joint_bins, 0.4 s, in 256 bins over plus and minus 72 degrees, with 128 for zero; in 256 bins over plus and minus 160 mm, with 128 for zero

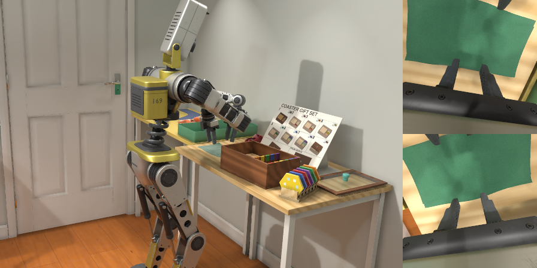R joints 58 -5 -84 93 47 -101 93, 343 105 67, 20 -1 -98, -3 -100 0, 40. L joints 72 24 -85 78 84 -92 -127, 455 105 65, -21 1 -98, 2 100 1, 40. Torso joints 435. Base. Camera -922 -1793 686, 52 82 -25, 85 -53 4

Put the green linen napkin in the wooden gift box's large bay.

124 131 124 127 124 134 127 93 124 124 127 120 125 132 125 93 128 128 128 128
